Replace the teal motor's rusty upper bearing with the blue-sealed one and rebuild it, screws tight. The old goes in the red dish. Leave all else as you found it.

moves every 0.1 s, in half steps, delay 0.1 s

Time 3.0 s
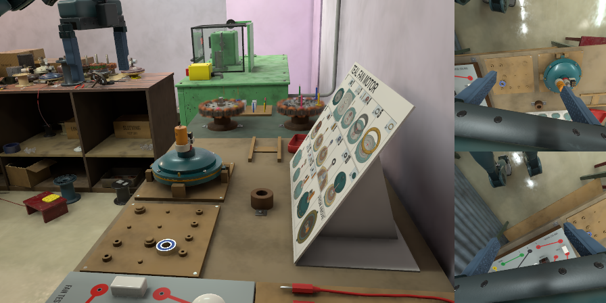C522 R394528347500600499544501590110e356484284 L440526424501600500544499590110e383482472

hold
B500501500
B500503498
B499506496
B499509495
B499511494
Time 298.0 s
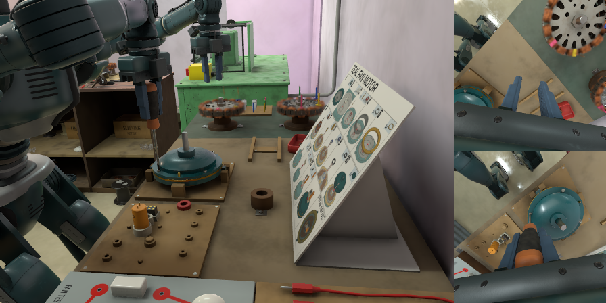C522 R457553442499600499570501572029e448503368 L488551527500600499589500545029e436517577

R500504500500616500500
R500504500500616500500
R500504500500616500500
R500504500501616499500
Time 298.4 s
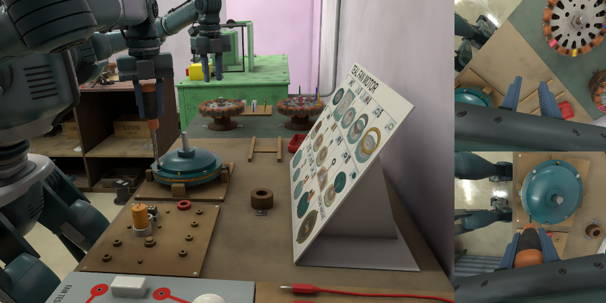C522 R457553442499600499599501486029e446497368 L489551527500600499589500545029e436517577

R500506500500616497500
R501506501500616500500e490470505
R501506501500616500500
R500506500501616499500
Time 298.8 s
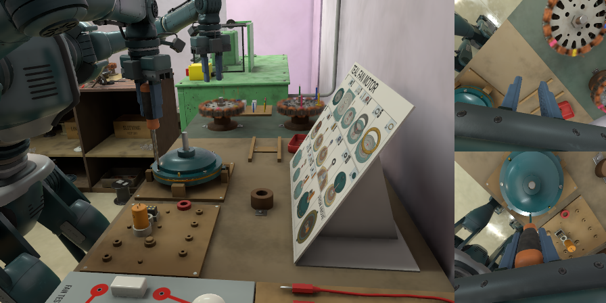C522 R457553442499600499564500423029e444491369 L489551527500600499589500545029e436516577

R500506500500616497500
R501506501500616500500
R501506501500618500500e486466512
R500506500500616497500
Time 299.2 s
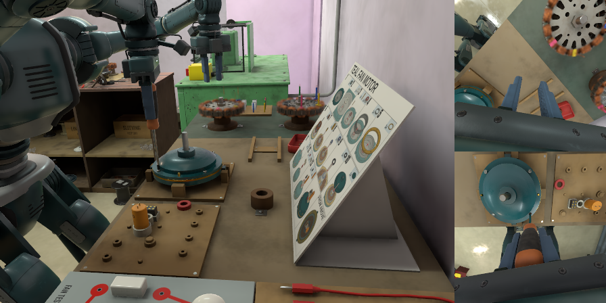C522 R457553442499600499486499401029e442485370 L489551527500600499589500545029e436516577

R500504500500616497500
R503502500500606500500
R503498500500560500500
R500494500499504499500
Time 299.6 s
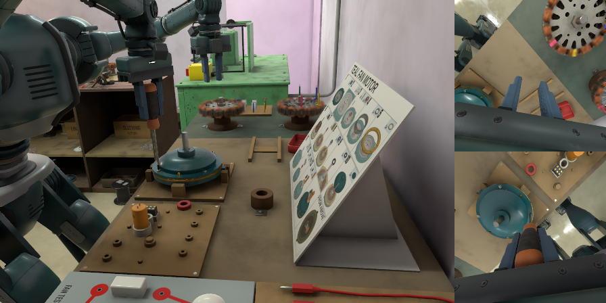C522 R457553442500600499427499431029e439480372 L489551528500600499589500545029e436517577

R500492500500446497500
R500496500500406500500
R500500500500390500500
R500500500500388500500e513528493
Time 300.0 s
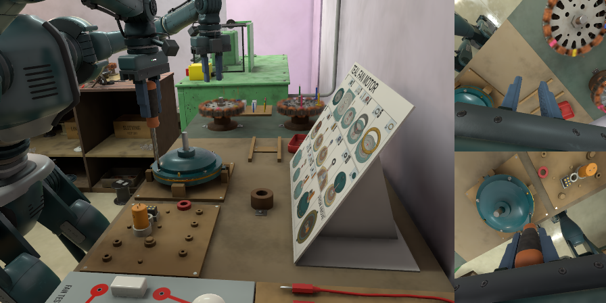C522 R457552442500600499476499403029e441485370 L489551527500600499589500545029e436516577

R500500500500388500500
R500500500500388500500
R501500499500386500500
R500500500500386500500
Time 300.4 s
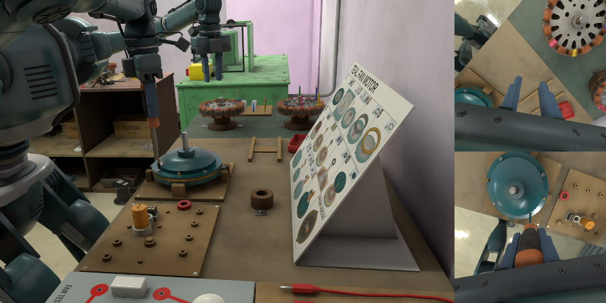C522 R457552442500600500564500423029e444491369 L489551527500600499589500545029e436517577

R500500500500388500500
R500500500499386501500e508522500
R500500500499386501500
R499500501500386500500
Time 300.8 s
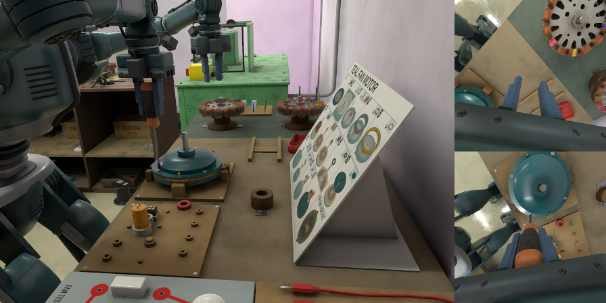C522 R457552442499600499599500486029e446497368 L489551527500600499589500545029e436517577

R500500500500388500500
R500500500500388500500
R500500500500386500500
R500500500500386500500e506518500
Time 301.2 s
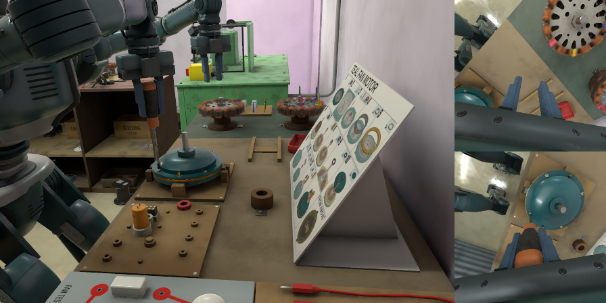C522 R457552442500600499577501564029e448503368 L489551527500600499589500545029e436517577

R500500500500386500500
R500500500500386500500
R500500500500386500500
R499500499499388501500
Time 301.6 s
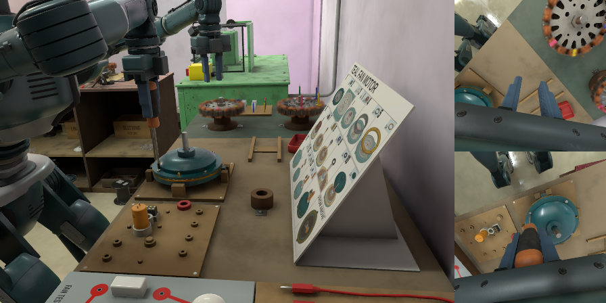C522 R457552442500600499494501600029e449507369 L489551527500600499589500545029e436517577

R500500500500386500500
R500500500500392500500e503512503
R500506500500424500500
R500510500500458500500
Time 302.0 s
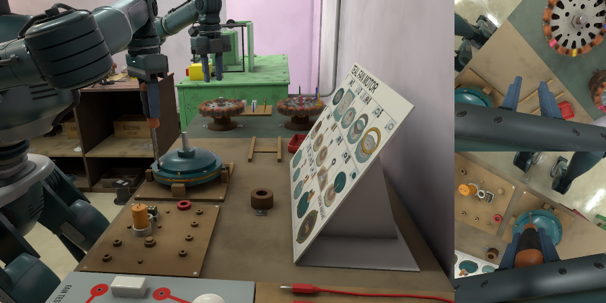C522 R457553442500600499434501575029e450510369 L489551528500600499589500545029e436517577

R500508500500482500500
hold
hold
R500504500499548499500
